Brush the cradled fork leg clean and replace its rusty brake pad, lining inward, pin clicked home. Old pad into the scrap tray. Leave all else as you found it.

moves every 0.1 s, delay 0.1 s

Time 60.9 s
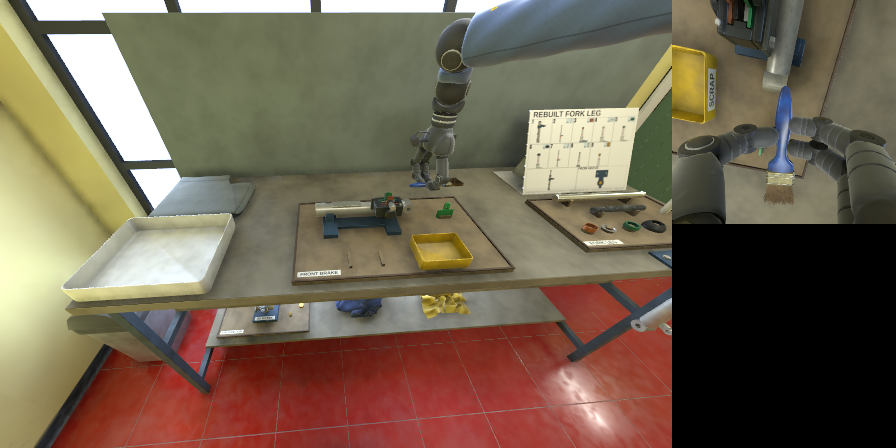C539 R573598411499600497484503599010t500482658i515514660m485514660e633483325

R512541512503509498500e507526513
R506534507502505499500e508527512
R503527503
R501520500
R499514499
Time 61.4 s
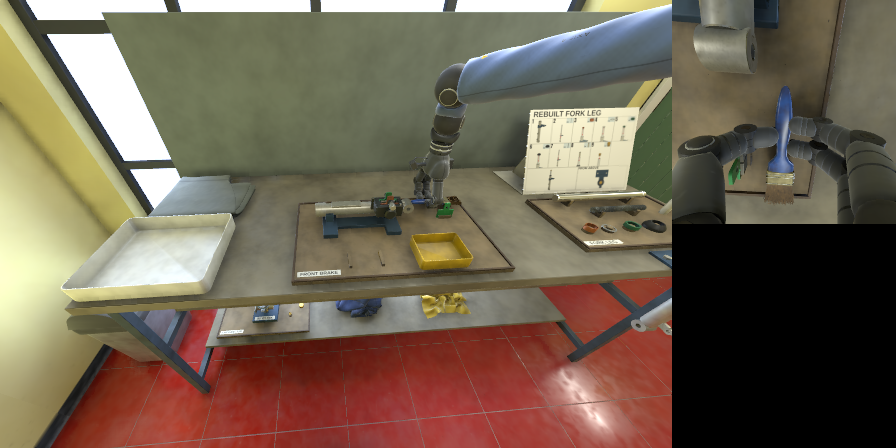C539 R577615415500600499492501600010t500482658i515514660m485514660e636494330

R499508499
R499504499
hold
Rt500515491i500486491m500486492
Rt500505498i500495498m500495498
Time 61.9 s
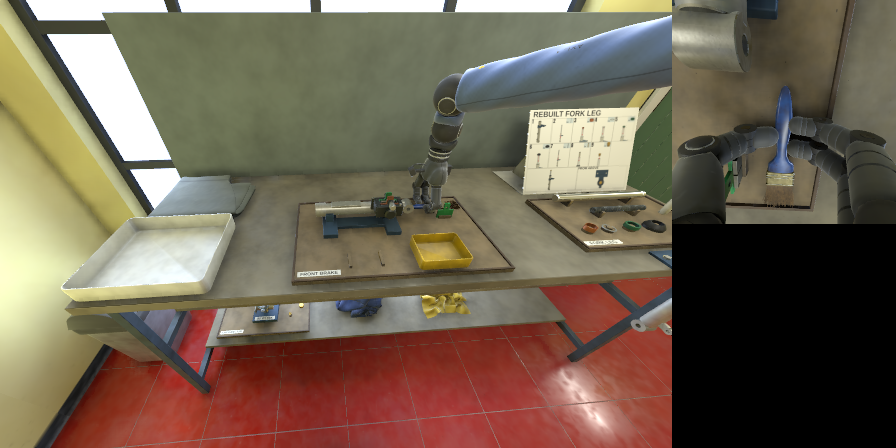C539 R577618415500600500492500600010t500482658i515514660m485514660e637495331

Rt500499500i500501500m500501500
Rt500498500i500502500m500502500
Rt500497500i500503500m500503500
Rt500496499i500504499m500504499
Rt500491501i500509500m500510500
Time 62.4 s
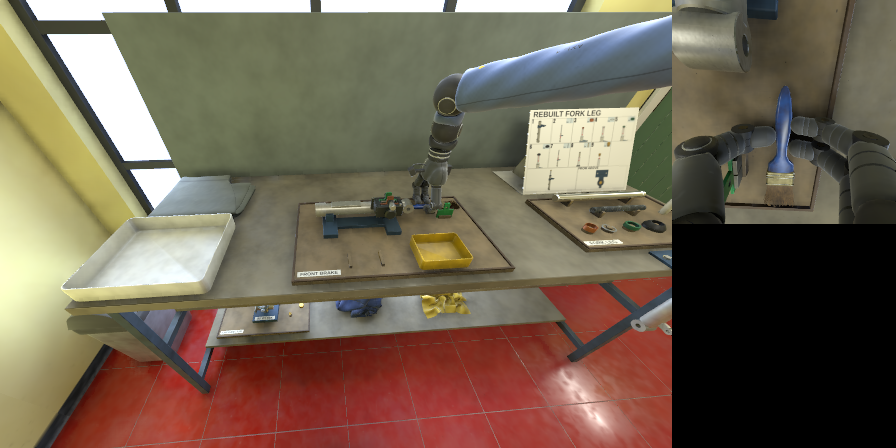C539 R577618415500600500492500600018t500478659i515518660m485518660e637495331

Rt500494500m500508500
Rt500497500
Ri500502500
hold
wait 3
R499487499
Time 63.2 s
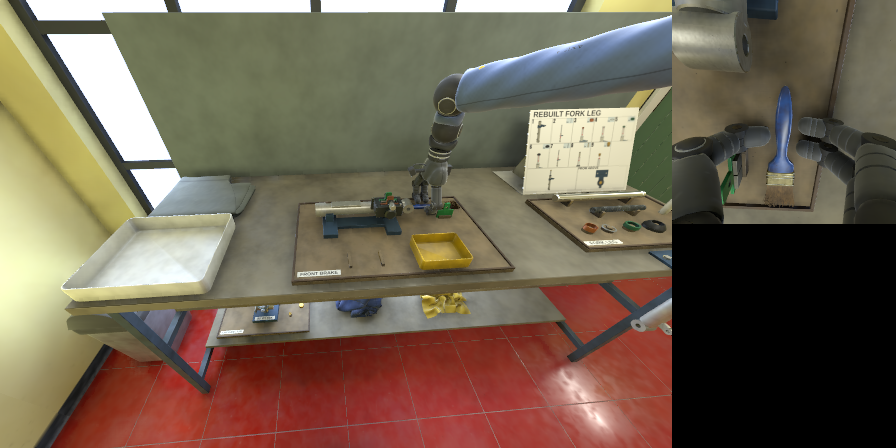C539 R577618415500600500492500600031t500472658i515525660m485526660e637495331

R498474498t500504500i500497500m500497500
R494464494501495499500t500505499i500497499m500497499e496481491
R491463489502489498500t500503500i500497500m500497500e494477489
R488467487502481497500t500504499i500497499m500497499e494478489
R488474486503475496500t500500501i500500501m500499500e494480490
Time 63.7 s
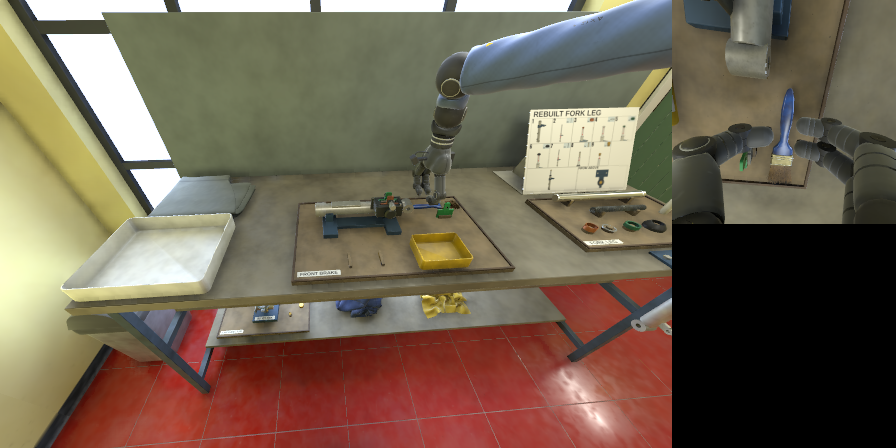C539 R575603412501600502481498598024t500476658i515523660m485523660e635485325

R486476484503472495500t500502499i500497499m500497499e494479489
R485475481503471495500t500498501i500501501m500500501e495479487
R484474481503471495500i500501500e497480485
R484475481503471496500e498481485
R484478481503471496500m500501500e499483485
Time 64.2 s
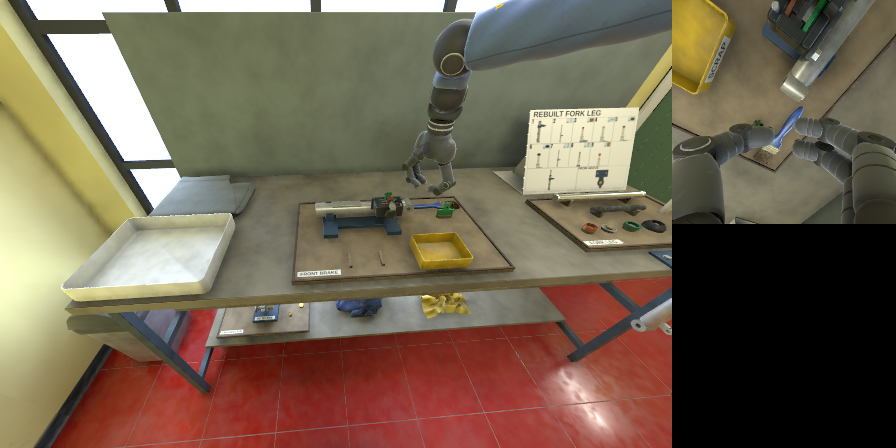C539 R568591403506599511433496575023t500476659i515522660m485522660e633473317

R484481480503471496500e500485485
R484484480503472495500
R483486480503472495500
R482490479502472494500
R481492478502472492500e491486492
